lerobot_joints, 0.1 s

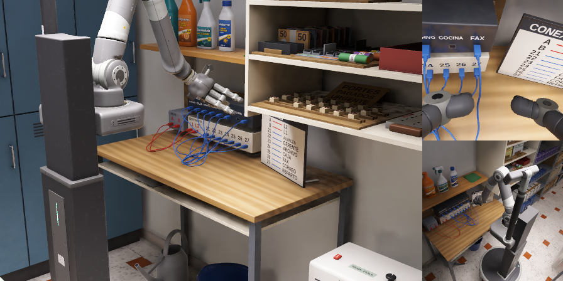R joints -13 16 -7 143 45 -33 73, 570 -27 1054, 69 -23 -68, -18 -97 15, 40, tips 0 -32 158, 30 121 161, 0 30 160, -30 120 161. Torso joints 851. Camera -932 -1673 1544, 63 72 -27, 75 -66 0
{"j1.pos": -13.5, "j2.pos": 16.4, "j3.pos": -7.3, "j4.pos": 143.3, "j5.pos": 45.0, "j6.pos": -32.6, "j7.pos": 72.5, "grip.pos": 26, "thumb_x.pos": 0.0, "thumb_y.pos": -32.4, "thumb_z.pos": 157.7, "index_x.pos": 30.3, "index_y.pos": 120.6, "index_z.pos": 160.6, "middle_x.pos": 0.0, "middle_y.pos": 30.5, "middle_z.pos": 160.4, "ring_x.pos": -30.3, "ring_y.pos": 119.9, "ring_z.pos": 161.4, "t1.pos": 851.1}

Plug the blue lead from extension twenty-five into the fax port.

{"j1.pos": -14.4, "j2.pos": 14.0, "j3.pos": -7.8, "j4.pos": 144.8, "j5.pos": 46.8, "j6.pos": -31.8, "j7.pos": 70.3, "grip.pos": 39, "thumb_x.pos": 0.0, "thumb_y.pos": -42.6, "thumb_z.pos": 166.9, "index_x.pos": 30.3, "index_y.pos": 123.5, "index_z.pos": 157.7, "middle_x.pos": 0.0, "middle_y.pos": 40.4, "middle_z.pos": 169.3, "ring_x.pos": -30.3, "ring_y.pos": 124.4, "ring_z.pos": 157.3, "t1.pos": 851.0}
